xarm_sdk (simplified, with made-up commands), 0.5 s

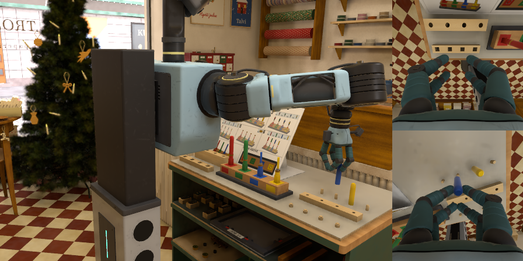R 513 -245 123, 1 1 -100, -34 -94 -1, 11, tips 18 -12 131, 19 14 131, -19 6 128, -19 -8 128. L 371 281 195, 0 -1 -100, 0 -100 1, 30, tips 18 23 131, 19 -23 131, -19 -23 131, -19 23 131. Base. Camera -482 -801 481, 59 77 -23, 79 -61 1
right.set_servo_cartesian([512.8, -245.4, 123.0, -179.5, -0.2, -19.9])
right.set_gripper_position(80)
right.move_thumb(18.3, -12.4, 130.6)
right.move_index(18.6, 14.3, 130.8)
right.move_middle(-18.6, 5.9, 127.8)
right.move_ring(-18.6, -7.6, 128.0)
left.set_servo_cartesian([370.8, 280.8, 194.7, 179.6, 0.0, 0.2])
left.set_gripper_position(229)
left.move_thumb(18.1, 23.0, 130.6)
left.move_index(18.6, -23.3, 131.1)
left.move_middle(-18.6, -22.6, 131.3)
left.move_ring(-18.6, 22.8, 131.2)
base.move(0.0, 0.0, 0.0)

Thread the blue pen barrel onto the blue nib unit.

right.set_servo_cartesian([495.8, -225.3, 228.4, -179.9, -0.3, 1.4])
right.set_gripper_position(0)
right.move_thumb(18.3, -9.6, 129.7)
right.move_index(18.6, 8.3, 128.8)
right.move_middle(-18.6, 9.3, 129.1)
right.move_ring(-18.6, -11.1, 129.4)
left.set_servo_cartesian([370.6, 280.9, 194.8, 179.6, 0.0, 0.2])
left.set_gripper_position(228)
left.move_thumb(18.1, 23.8, 130.5)
left.move_index(18.6, -23.3, 131.2)
left.move_middle(-18.6, -22.4, 131.2)
left.move_ring(-18.6, 23.1, 131.2)
